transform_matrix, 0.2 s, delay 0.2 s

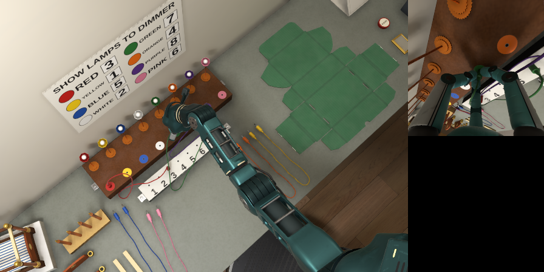R 631 -268 851, 16 14 -98, -94 33 -10, 5, tips 0 -6 151, 16 9 152, -6 4 151. Base. Camera 352 89 2211, 13 -27 -96, -91 -41 0
matrix: -0.306 -0.939 0.156 0.631 -0.934 0.328 0.143 -0.268 -0.186 -0.102 -0.977 0.851; gripper: 0.005; thumb: 0.000 -0.006 0.151; index: 0.016 0.009 0.152; middle: -0.006 0.004 0.151
base: 0.000 0.000 0.000

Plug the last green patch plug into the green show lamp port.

matrix: -0.306 -0.939 0.160 0.631 -0.933 0.329 0.144 -0.267 -0.188 -0.105 -0.977 0.853; gripper: 0.021; thumb: 0.000 -0.018 0.152; index: 0.016 0.009 0.153; middle: -0.018 0.010 0.153
